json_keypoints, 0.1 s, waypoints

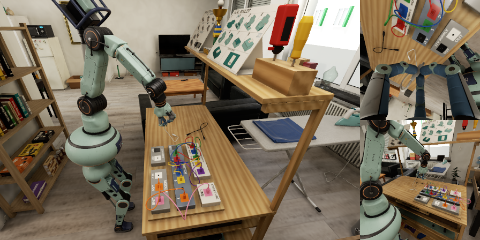R 410 -136 1076, 18 28 -94, -98 8 -16, 8, tips 0 -14 133, 8 4 133, -10 7 133. Base. Camera 358 -978 1580, 13 86 -50, 99 -15 0
{"arm": {"points": [388.3, -169.7, 1189.3, 423.2, -136.8, 1078.4, 395.8, -134.7, 1073.9], "thumb": [0.0, -14.3, 133.0], "index": [8.1, 4.2, 132.6], "middle": [-10.4, 6.7, 133.4]}, "base": [0.0, 0.0, 0.000]}

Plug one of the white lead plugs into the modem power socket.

{"arm": {"points": [365.5, -223.9, 1156.4, 404.3, -190.3, 1047.5, 385.1, -186.1, 1043.8], "thumb": [0.0, -8.4, 128.7], "index": [7.4, 4.3, 132.9], "middle": [-6.2, -0.3, 128.3]}, "base": [0.0, 0.6, 0.000]}
